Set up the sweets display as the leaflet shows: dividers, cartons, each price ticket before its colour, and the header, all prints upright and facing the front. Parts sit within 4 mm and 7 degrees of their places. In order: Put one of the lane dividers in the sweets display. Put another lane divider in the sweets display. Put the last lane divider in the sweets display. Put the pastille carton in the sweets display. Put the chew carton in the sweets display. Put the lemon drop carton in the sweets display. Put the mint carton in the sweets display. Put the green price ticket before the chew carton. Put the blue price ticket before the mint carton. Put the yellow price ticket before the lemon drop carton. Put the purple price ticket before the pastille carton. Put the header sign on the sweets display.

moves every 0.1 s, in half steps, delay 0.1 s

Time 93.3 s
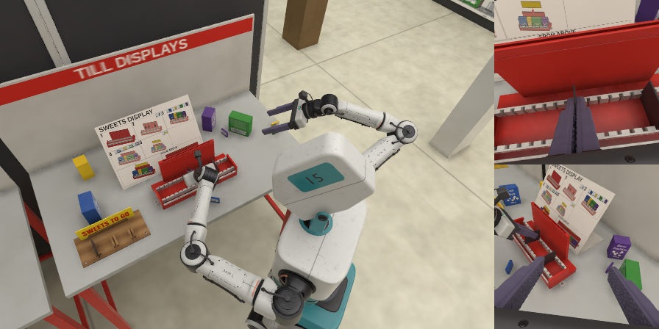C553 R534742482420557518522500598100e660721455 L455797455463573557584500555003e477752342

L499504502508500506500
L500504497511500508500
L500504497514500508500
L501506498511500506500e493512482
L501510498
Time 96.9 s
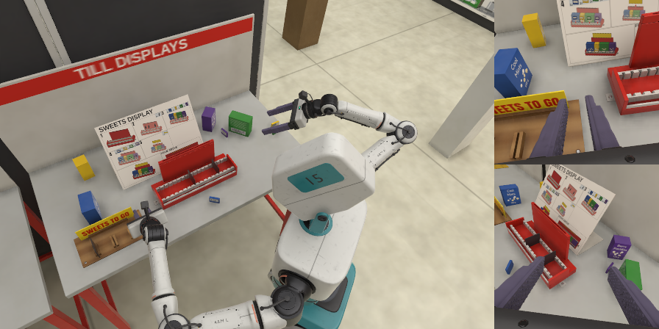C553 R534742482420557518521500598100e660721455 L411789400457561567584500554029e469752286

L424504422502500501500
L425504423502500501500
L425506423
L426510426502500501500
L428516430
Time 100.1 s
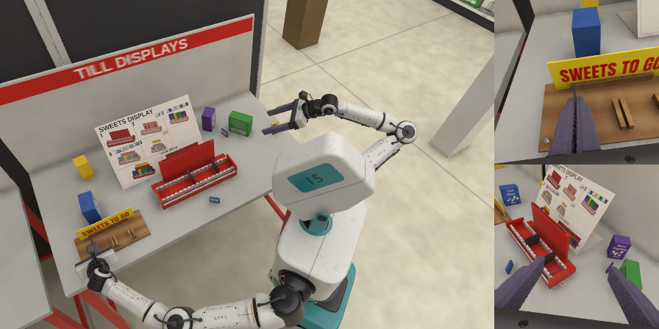C553 R534742482420557518522500598100e660721455 L371808374455557569584500555003e470763296

L505456504
L512446511498500499500
L529438532
L550440553497500498500e498462479
L562446564e496456485
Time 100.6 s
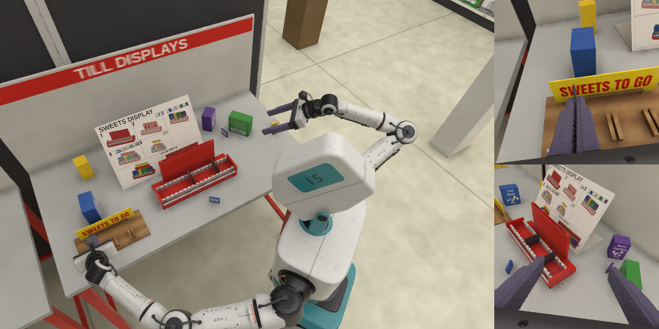C553 R534742482420557518522500598100e660721455 L374795377455558568584500555003e469757292

L567450568497502498500e498462496
L570460570e496470505
L573470576498500496500
L575484577
L574488578497500498500
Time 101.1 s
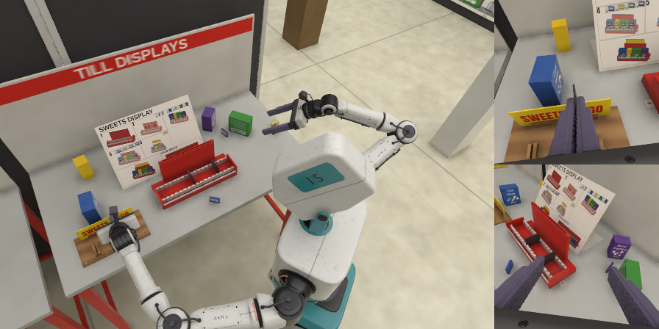C553 R534742482420557518522500598100e660721455 L395782399456561566584500555003e468746293

L575496577497502498500
L575498577497502498500
L574502578
L575502580497500498500
L576506578
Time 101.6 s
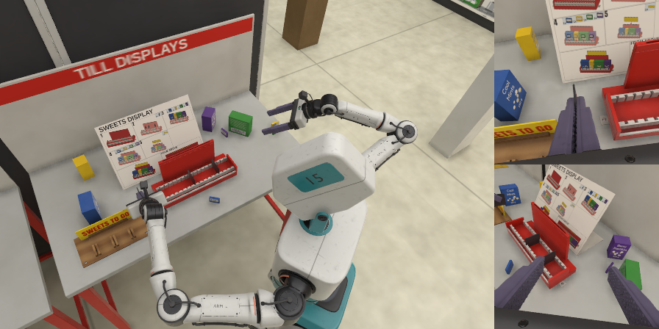C553 R534742482420557518522500598100e660721455 L416782420458563565584500554003e467743307

L575512577497500498500e506488562
L573520576e508492569
L570524573498500499500e511506571
L565534567497500498500e515514564
L553538555
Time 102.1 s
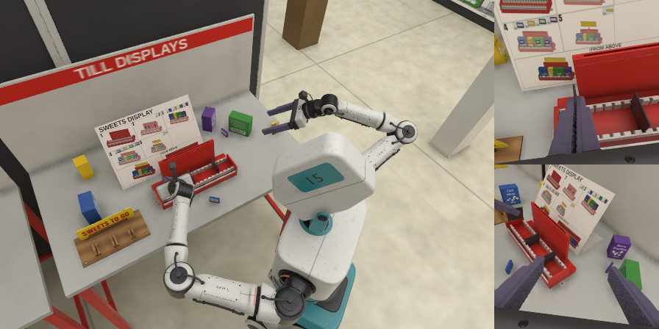C553 R534742482420557518522500598100e660721455 L437787441459566563584500554003e470743326

L533538533
L512534511
L502518501
L500506500
hold
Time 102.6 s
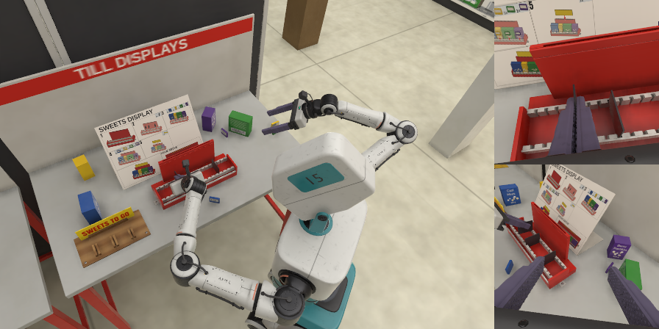C553 R534742482420557518522500598100e660721455 L443795447459567562584500555003e471747330

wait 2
L500504500
L500508500
L500512500
L500512500
L499508502
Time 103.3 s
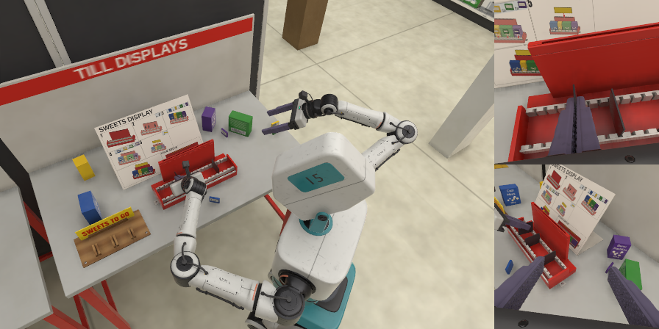C553 R534742482420557518522500598100e660721455 L443797447459567563584500554003e471748330

L496504502502500501500
L497504500506500505500
L501506498512500507500
L501506498514500508500
L501506498512500507500
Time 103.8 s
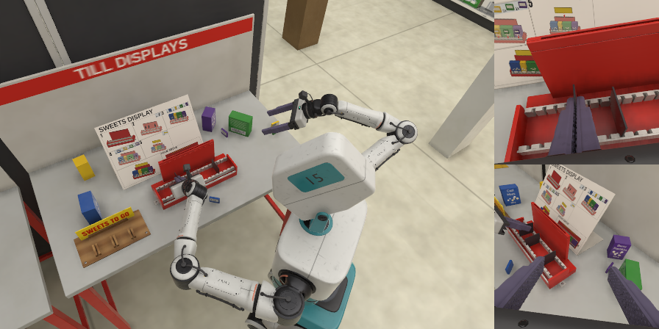C553 R534742482420557518522500598100e660721455 L442798447457561567584500554003e470752327

L501508498
L500510500
L500512500
L500512500
L500510500
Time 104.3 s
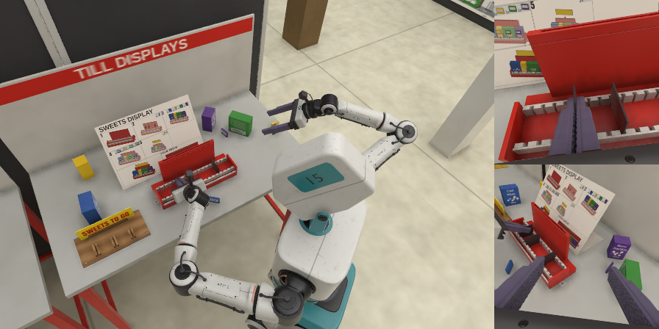C553 R534742482420557518522500598100e660721455 L443801447456557569584500554003e470755326

L502506501
hold
hold
L500500500500500500515
hold
hold
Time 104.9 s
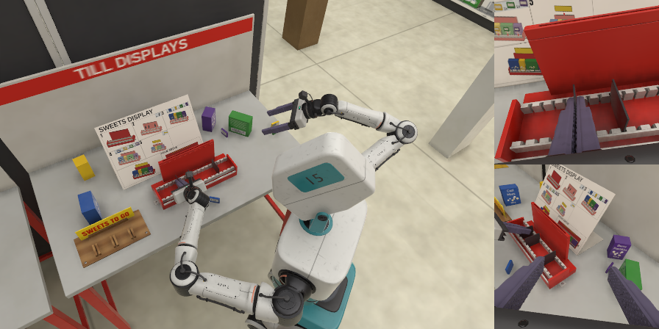C553 R534742482420557518522500598100e660721455 L443802447456557569584500554003e471756326

hold
hold
hold
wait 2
R488510513 L504490495e496484495
R473520529 L507478488e494480488
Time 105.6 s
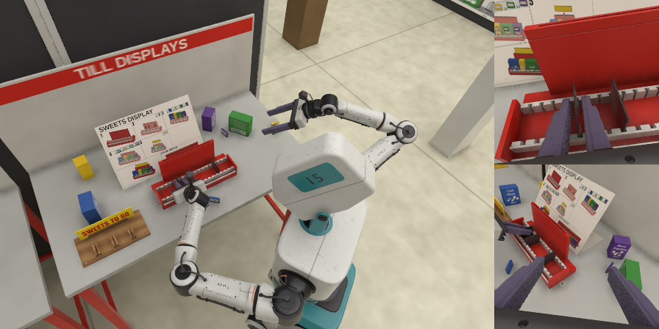C553 R534742482420557518522500598100e660721455 L443802447456557569584499554018e471756326

R454530551 L514458478
R440538563500502500500 L517444465
R435542569 L509440444500492500500
R435542569 L499446422498484499540
R435540569 L490452407498480499540e491470438
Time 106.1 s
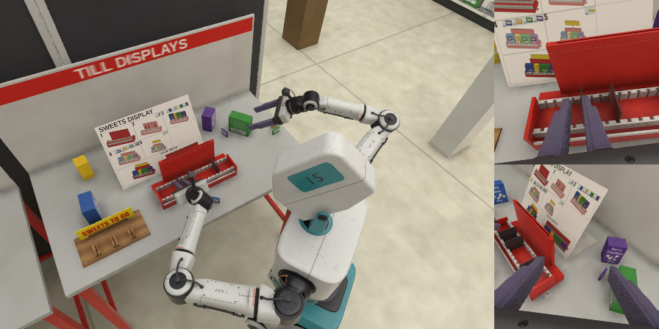C553 R517753500420558517522501598100e644725473 L446787434452557566581500559018e467748314

R434540571 L484458398500476500540e492470434
R434542571 L483458397500474500540
R436542575 L484460395498474499540
R436542575 L484458395498474499526
R434542571 L482458394499472502500e509472439
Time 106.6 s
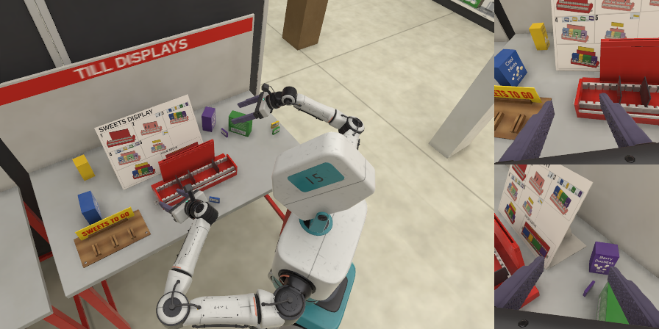C553 R499765520420557517522501598100e620754486 L442775405438557553565499576079e467741296

R432542569 L482458394499472502500
R434542571 L482460394498472499500
R434540571 L485460394498474499500
R435540569 L485458394498474499500
R440540563 L484458392498472499500e523476443
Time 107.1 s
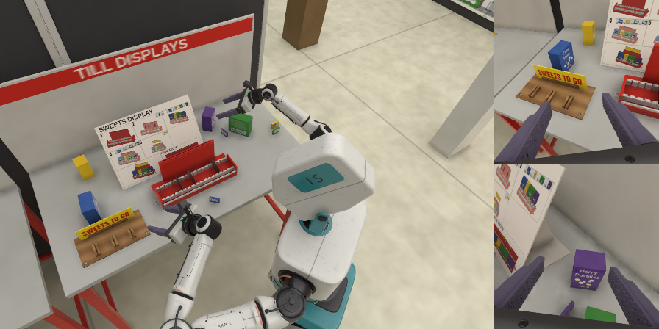C553 R483776537420558517521501598100e598765487 L438765379427557538546500589079e471737282

R446538552 L485458394498472499500
R462532534 L486458392500472500500
R478524516 L486460392500474500500
R492510507 L486458392498474499500
L486458392498472499500
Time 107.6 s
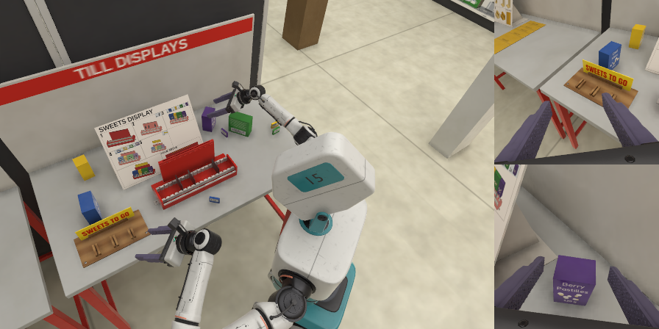C553 R472785546420557518522500598100e580765485 L434752346420557517520499598079e480733262

L486458392499472502500
R500500500 L487460398500474500500
L491466416498478499500
L493476437498484499500
L495488466500490500500
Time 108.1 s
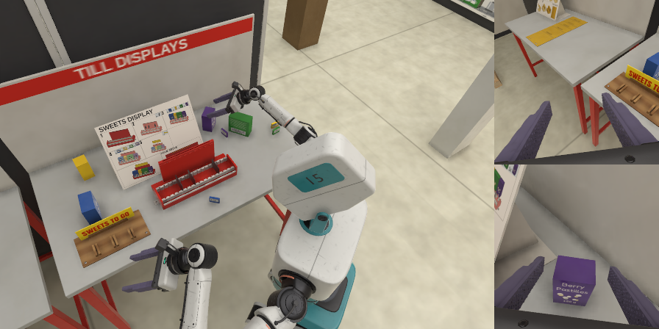C553 R472785546420557518522500597100e580765485 L431742321418558500499500600079e488733252

hold
hold
hold
L500500500
hold
R496506502
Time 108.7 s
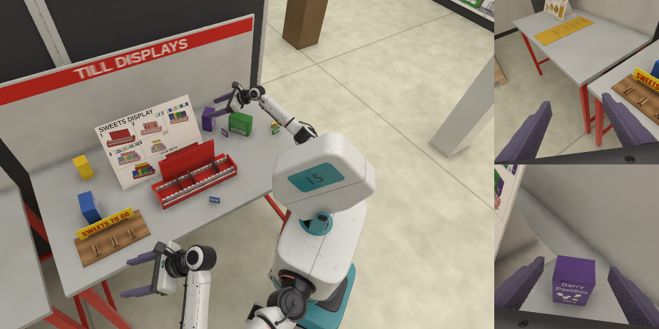C553 R472785546420557518522500597100e580765485 L430742320418557498497499600079e488733252

R490516503
R480528503
R474538505
R474542505
R476538505
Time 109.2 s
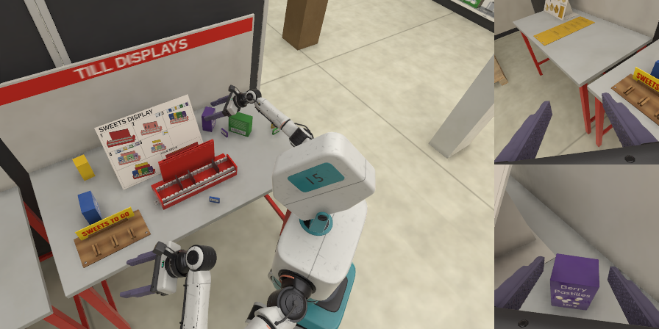C553 R467792547420557518522500598100e575765483 L430742320418557498497499600079e488733252

R482530504
R489520504
R496510502
hold
R500500500
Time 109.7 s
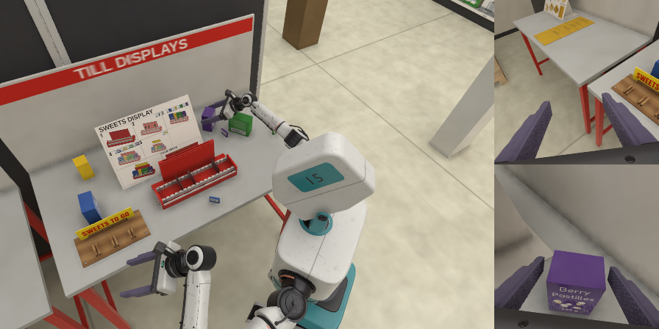C553 R464798548420557518522500597100e569765481 L430742320418557498497499600079e488733252

hold
R500500500498500499460
R500500500498500499460
R500500500500500500460
hold
R500500500500500500474
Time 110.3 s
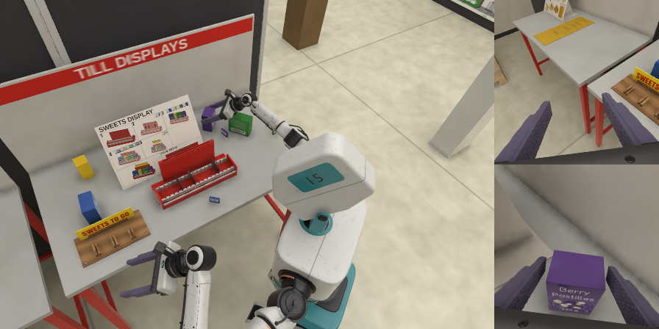C553 R464798548420558518522500597073e569765481 L430742320418557498497499600079e488733252

hold
hold
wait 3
R500488500
R501474498
R507454490500502500500
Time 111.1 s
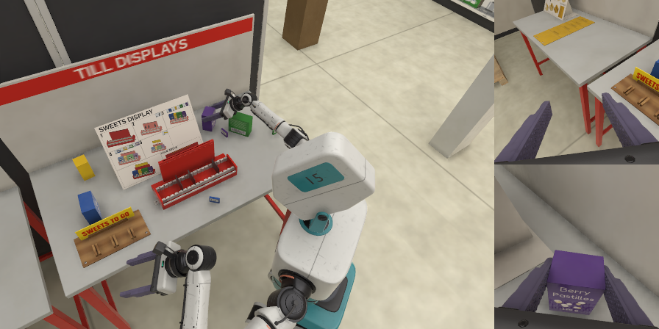C553 R464797548420558518522500597070e569764481 L430742320418558498497499600079e488733252

R517442480500506500500
R527444468500512500500
R534448455500518500500
R538450446500522500500e570510513
R544446435499524502500e563504510 Le504494498
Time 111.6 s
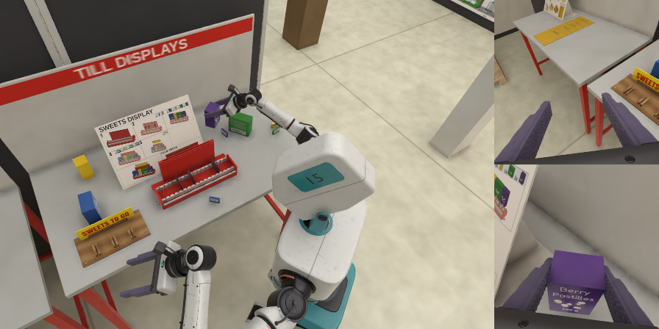C553 R472781538424558530536499593070e587766486 L430742320418558498497499600079e488734252

R547446428499526502500
R548452421500528500500
R544464413498528499500
R540478407498528499500
R537488405498528499500
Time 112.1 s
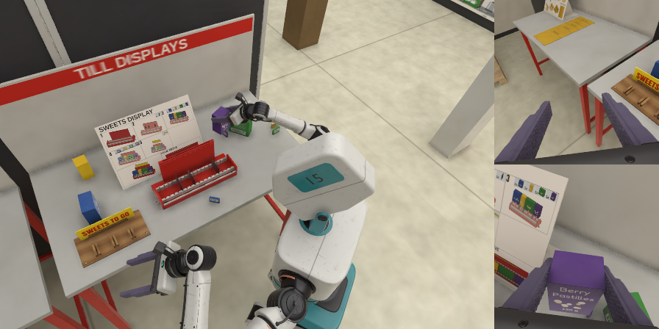C553 R485770515434557549560500580070e595765487 L430742320418558498497499600079e489733252

R534494403498528499500
R529498402498528499500e442508491
R522498398500530500500e424490490
R509500402500528500500e411472488
R488508410498524499500e403462482
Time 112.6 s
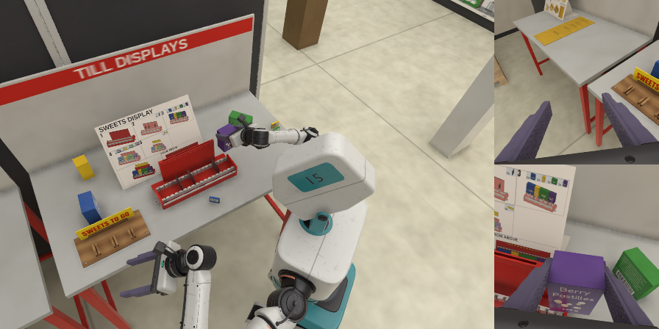C553 R491769487450557565579500561071e579764485 L430742320418557498497499600079e489733252

R478518430498518499500e419458481
R485524464500510500500e462468491
R496522489e498482503
R500514500
hold
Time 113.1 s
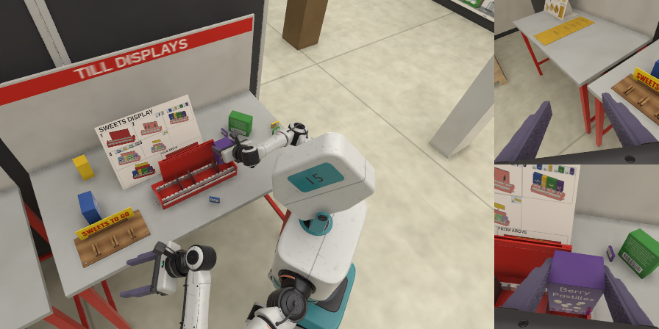C553 R488774478455557569584500554070e569757483 L430742320418557498497499600079e489733252

hold
hold
R496520505492500494500e505492504
R492542507484498488500e510484507
R492550507484498488500e511488506
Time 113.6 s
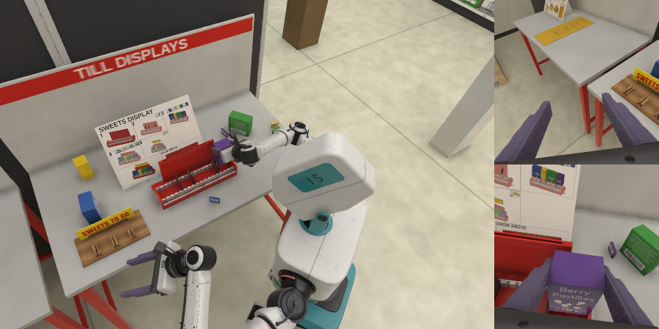C553 R487779479458564565584499555070e570756483 L430742320418557498497499600079e489733252

R496544505486500492500e511490506
R499532502491500496500e508486506
R499518502e503488502
R495506506e502490501
R496504509503500502500e502488501
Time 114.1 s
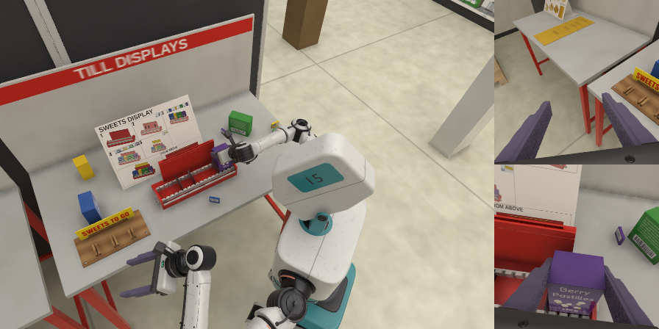C553 R486787480461570560584500555070e572753484 L430742320418557498497499600079e489733252

R500506500510500507500e502490501
R506506492519500512500e502494501
R507512490519500512500e498500499
R507516490513500510500e497500498
R505512494e498496499
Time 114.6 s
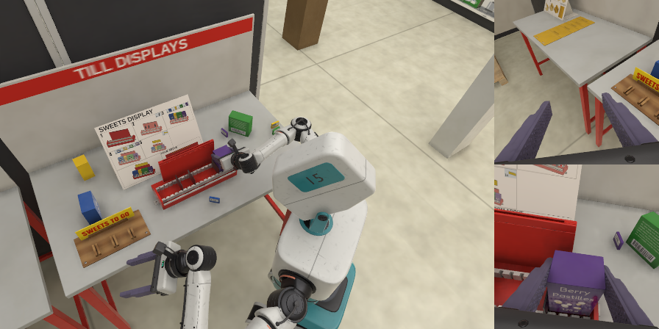C553 R488790478456558568584500554071e572752485 L430742320418557498497499600079e489732252

R501504496e497490500
R500500497e497490500
hold
hold
hold
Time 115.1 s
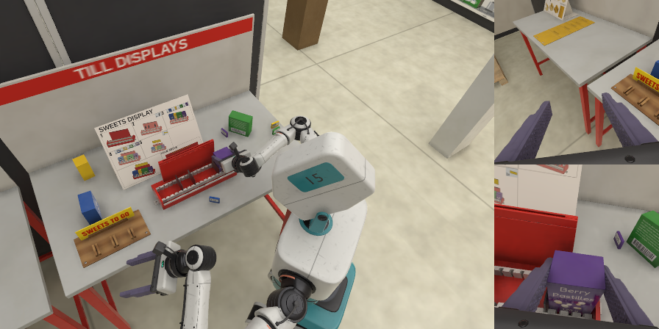C553 R488791478455558568584500555070e571750485 L430742320418557498497499600079e489732252

R500500500500500500512
hold
hold
hold
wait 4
R504492495 L496502505498494499500
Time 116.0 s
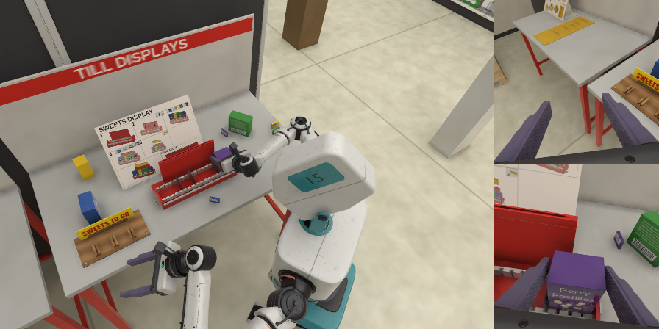C553 R488791478455558568584500555082e571750485 L430742320418557498497499600079e489732252

R508480489e494480498 L491506508498486499500
R513462480 L486510515501476498500
R519448474500498500500e496438499 L486512519501468498500e458474566
R531446489501492498500e528424509 L485512524500466497500e461464571
R544454508501484498481e573450520 L486512522500466497500e474450568
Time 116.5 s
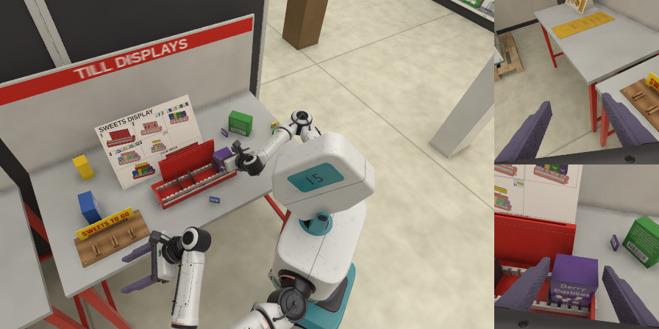C553 R492781473454557568583500556082e570742485 L427744324421559481477500597079e481729262

R551476529498474499500e621488529 L486512522501466496500e486438565
R550490543498466499500e659512525 L486510522501466498500e492440567
R549494547500464500500e678524507 L487512523501466498500e492450570
R551496546500462500500 L487512523502466497500e494460574
R551496546498462499500 L486512522502466497500e496468575
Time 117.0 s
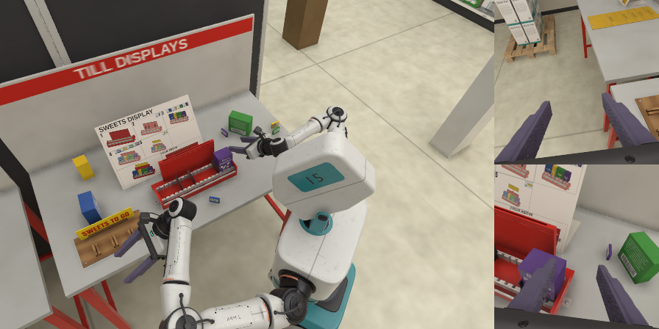C553 R507776484435558550560499580063e616741488 L423748330436562455443500582079e476712287

R550496543498464499500 L487514523501468498500e496476575
R541494536499470502500 L486514525501468498500e498482576
R528494526500478503500 L487514523504468498500e500488576
R514498515 L490510520503476500500e501496558
R505500504 L495506514502484501500e501500538
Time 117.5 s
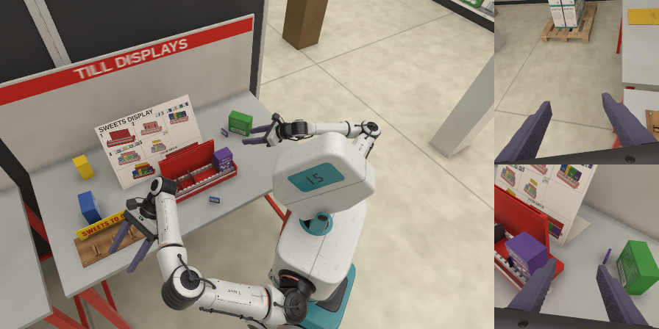C553 R517774492425557533540500592063e641746477 L420752337453564439421501561079e476708307

L496504505e501498518
R500500500
L500498500500500500500
hold
R500500500500498500500
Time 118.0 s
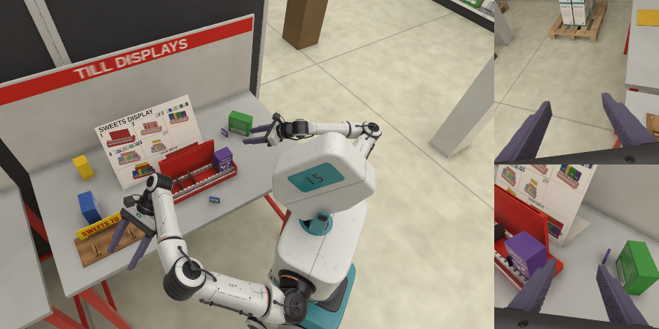C553 R517774492425557533540500592063e641746477 L419752337456564437418500558079e476707310

hold
L500500500
B500500499
B503500493
B508500483
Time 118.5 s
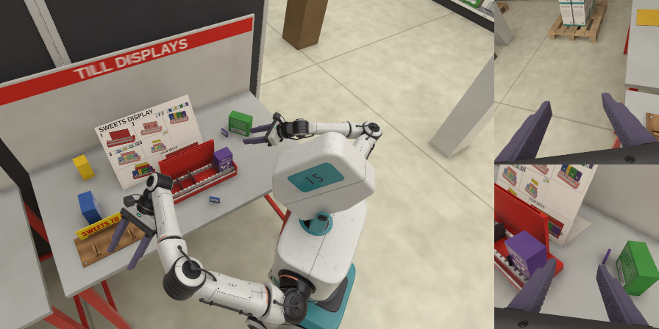C553 R517774493425557532540500592063e642747477 L419752338455564437419500558079e476707310

R499502502 B514500471
R500502503 L499502504 B520499459
L499500504 B525499449
R502502501500502500500 L499500504 B529498440
L499500502500502500500 B531498434
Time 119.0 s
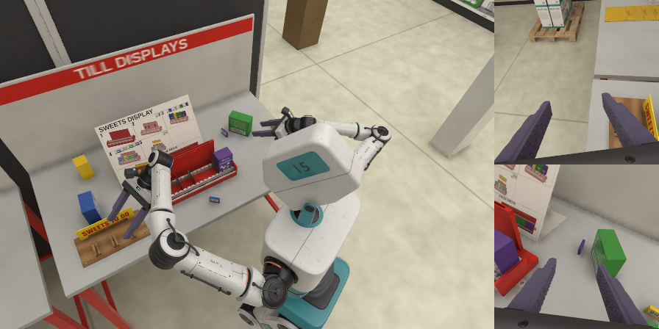C553 R533774508432557546556500583063e653747471 L409752373445564446430500571079e460707336

R502502501 B533498429
B535498426
L502500501 B536497426
B535497427
B533498430
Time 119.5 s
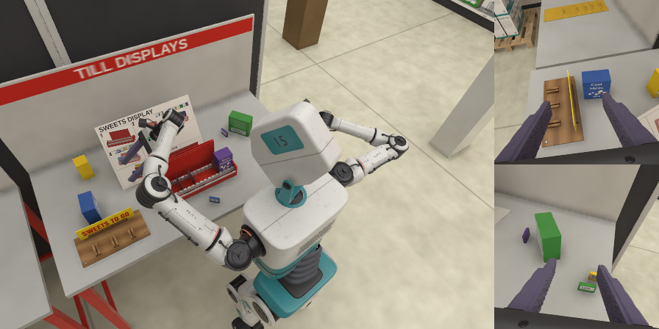C553 R563775528448557563577500564063e667747457 L406752433432564464454500589079e444707382

B530498436
B526499443
B522499452
R498498499 B518499462
B513500474
